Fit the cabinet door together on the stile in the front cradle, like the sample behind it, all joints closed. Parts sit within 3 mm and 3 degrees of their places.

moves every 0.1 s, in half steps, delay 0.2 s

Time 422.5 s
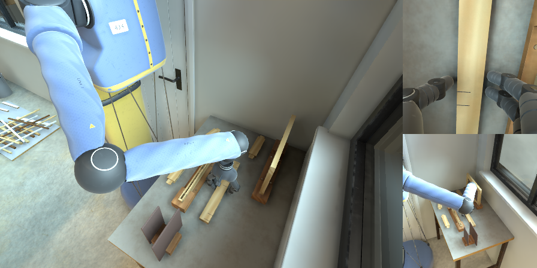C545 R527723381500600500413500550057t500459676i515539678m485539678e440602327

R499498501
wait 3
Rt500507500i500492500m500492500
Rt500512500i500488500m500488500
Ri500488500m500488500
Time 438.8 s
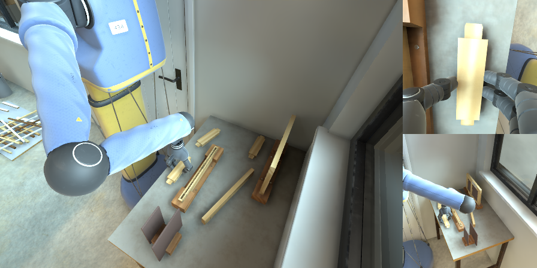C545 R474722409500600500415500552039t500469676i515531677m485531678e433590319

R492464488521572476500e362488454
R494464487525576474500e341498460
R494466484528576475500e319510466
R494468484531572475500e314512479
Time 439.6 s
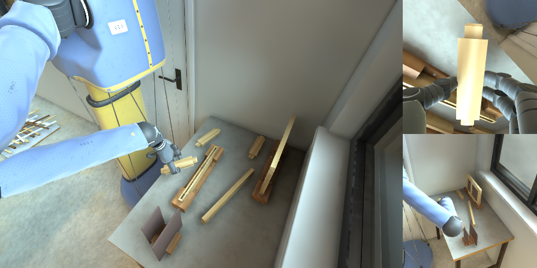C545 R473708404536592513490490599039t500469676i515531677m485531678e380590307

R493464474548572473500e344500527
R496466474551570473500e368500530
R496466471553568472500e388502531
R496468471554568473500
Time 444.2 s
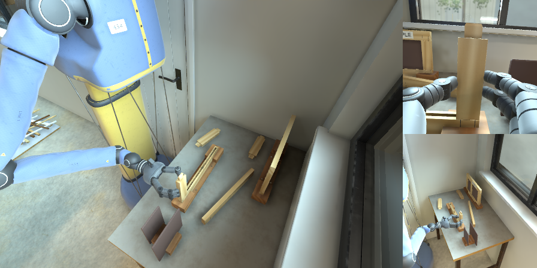C545 R478697367586500449449501414039t500469676i515531677m485531678e328649353

R500496503
hold
R500498503
hold
Rt500515496i500488497m500488497
Rt500504499i500497499m500496499
Rt500499500i500501500m500501500
Rt500498500i500502500m500502500
Rt500497500i500503500m500503500
Rt500496500i500504500m500504500
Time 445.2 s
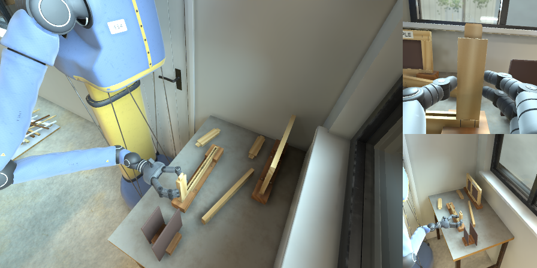C545 R478697367586500449449501414043t500467676i515532678m485532678e328649353

Rt500493500i500506500m500505500
Rt500495500i500504500
Rm500503500
hold
hold
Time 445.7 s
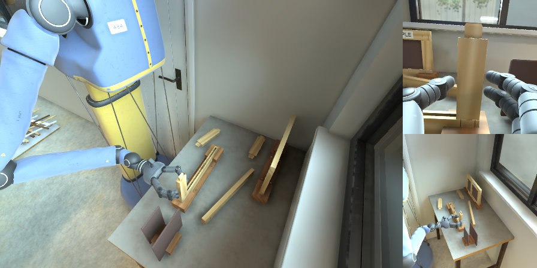C545 R478697367586500449449501414053t500461676i515538678m485537678e328649353

hold
R478488514t500499500i500502500m500501500e465496515
R459478529497498503500e432494535
R454476536481494515500e426482526
R467480535460488528500e452466495
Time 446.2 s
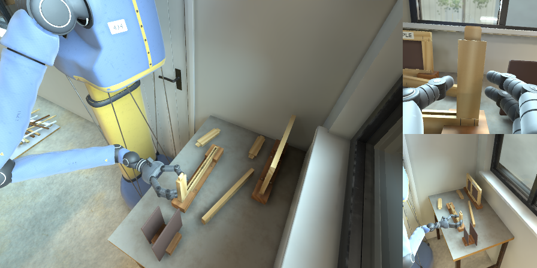C545 R476696369586500449449500414056t500460676i515539678m485539678e326649354

R482484537441482539500e475456472
R495486542431478546500e486454464
R504490550427476547500e495462464
R511490554425472546500e500466467
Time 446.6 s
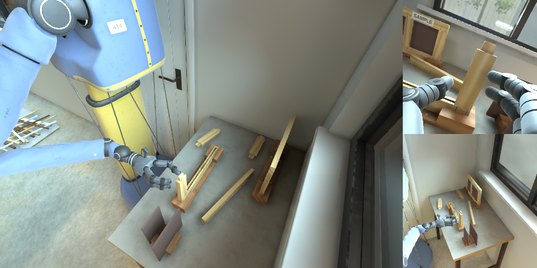C545 R470692377590506457462462416057t500460676i515540678m485539678e315644356

R514492557424470541500e504470469
R517492558426468540500e509472471
R521496556424466538500e513476472
R524496557424464536500e517480471
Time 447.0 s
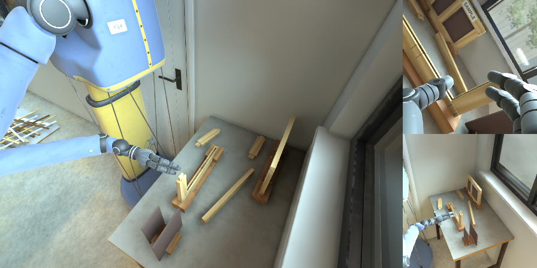C545 R472691388594515469496416446057t500460676i515540678m485539678e316638350

R527496557426462534500
R528496558425460533500
R530498557425458530500
R528500558426456529500e535490474
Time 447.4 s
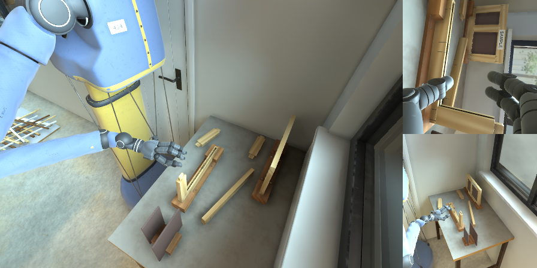C545 R478691399594527482528404500057t500460676i515540678m485539678e320636346

R531500558426454526500e543492473
R532500557428452524500e545496476
R532502557427450523500e549498477
R531502555428448522500e557498476
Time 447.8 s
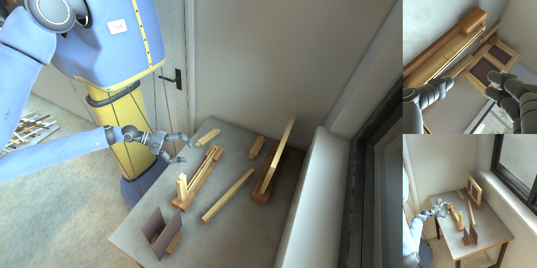C545 R484691411592539493535427559057t500460676i515540678m485539678e328637342

R532500557428446519500e564500475
R531502555431446519500e569500475
R532504557432444518500e578496473
R534504556433440515500
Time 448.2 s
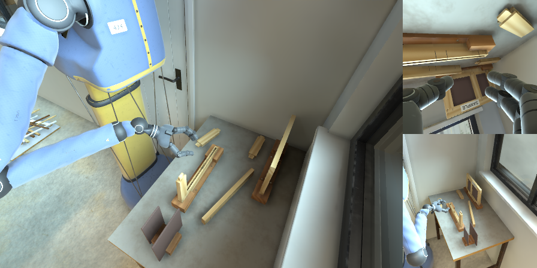C545 R491693423586551502513473595057t500460676i515540678m485539678e340639339

R533506554435438515500
R533506554437438514500
R534506553437436514500e627468461
R531506553440434514500e645456461
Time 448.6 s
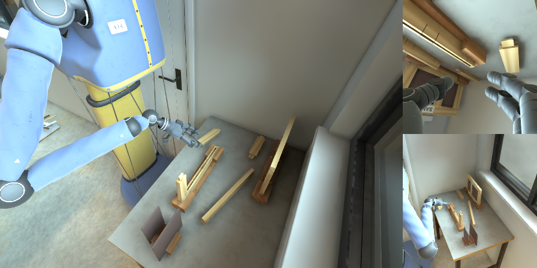C545 R498695434577563509471521594057t500460676i515540678m485539678e358640335

R530506548446434511500e653446467
R526508547448438511500e660446477
R524508545451438512500e672444491
R527508545453434513500
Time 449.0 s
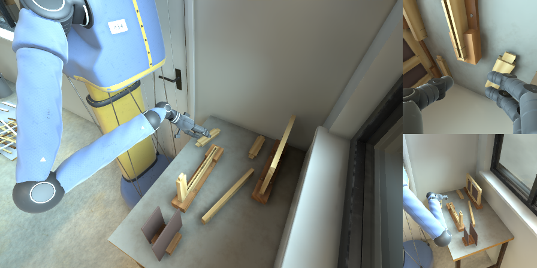C545 R504697444567573513433551554057t500459676i515540678m485539678e385635329

R527512545453430513500
R529512544453428513500
R529512547451424514500
R527512545454422515500e673424557
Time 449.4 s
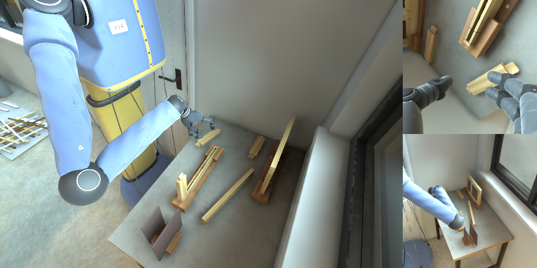C545 R509699453555582515417556497057t500459676i515540678m485539678e420625330

R529512544457422515500e654424561
R526514544460420515500
R525514542462418515500
R525514542465416515500
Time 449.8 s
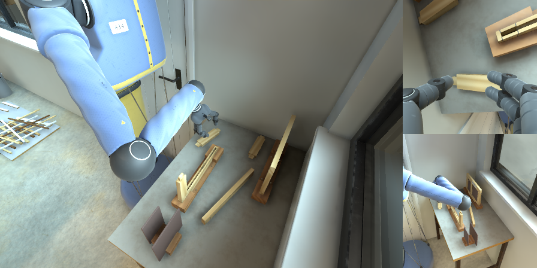C545 R515702461540590514433539437057t500459676i515540678m485539678e454612341

R523516538468416515500
R522518537471416515500
R519518534475418514500e582440574
R515516529479422513500e571440568
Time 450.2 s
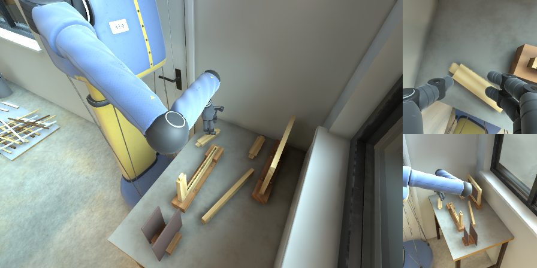C545 R520706469523597510482515403057t500459676i515540678m485539678e476601355

R514516525482426513500
R510520520484424515500
R510522518486426515500
R507524510491444514500
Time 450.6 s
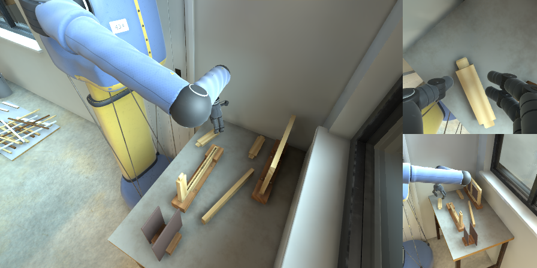C545 R523711474509599505538501407057t500459676i515540678m485539678e492590369

R504524507494464508500
R500516503497482503500
hold
R497496500500500500500
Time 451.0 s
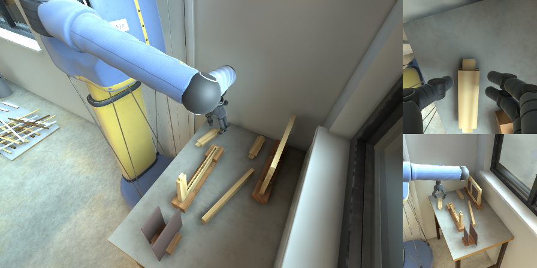C545 R524716476500600500569500427057t500459676i515540678m485539678e499587380

R499496501
hold
R496500498
R482500486
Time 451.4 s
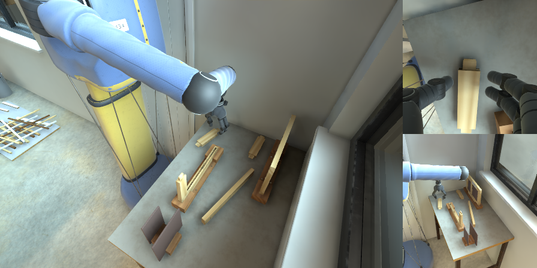C545 R524716476500600500569500428057t500459676i515540678m485539678e499587380

R465502473
R451510458500498500500
R447520453
R463530468
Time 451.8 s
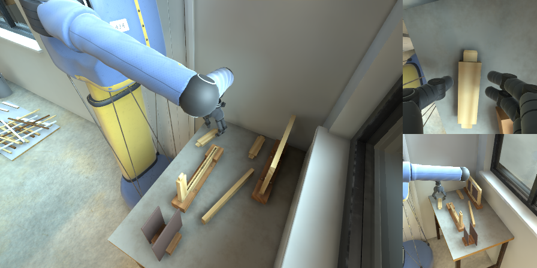C545 R519717472500600500569500428057t500459676i515540678m485539678e497587377

R485532489
R499520501
R500506503
hold
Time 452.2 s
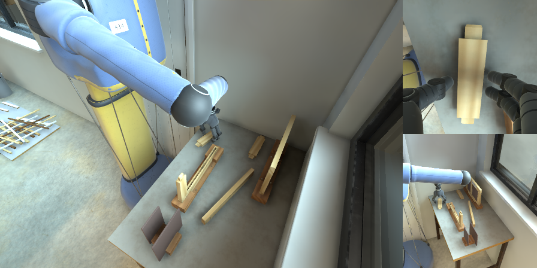C545 R513723466500600501570500429057t500459676i515540678m485539678e492590371

hold
hold
Rm500499500
Rt500509500i500492500m500491500
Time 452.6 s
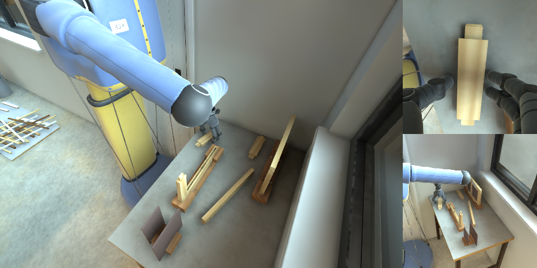C545 R513723466500600500570500429057t500459676i515540678m485539678e492590371

Rt500511500i500489500m500488500
Rt500511500i500489500m500489500
Rt500504500i500496500m500495500
Rt500504499m500497499
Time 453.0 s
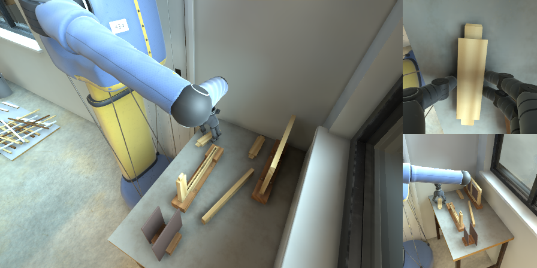C545 R513723466500600500570500429042t500467676i515532678m485532678e492590371

Rt500512496i500492498m500491497
Rt500520493i500486496m500484495
Rt500522493i500484496m500483495
Ri500484496m500482495
Rt500521493
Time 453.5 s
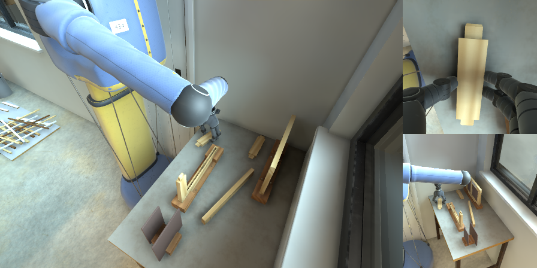C545 R513723466500600500570500429039t500469676i515531678m485531678e492591371

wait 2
R500482503501508499500
R500468503503522495500
R499466499508546490500
R496472498512568486500
R496474496516582485500
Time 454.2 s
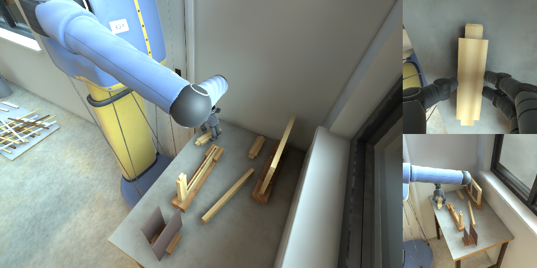C545 R513720466502600501565500424039t500469676i515531678m485531678e491590369

R495472494519586485500
R495472491522588486500
R495472491525590486500
R495472488528588486500
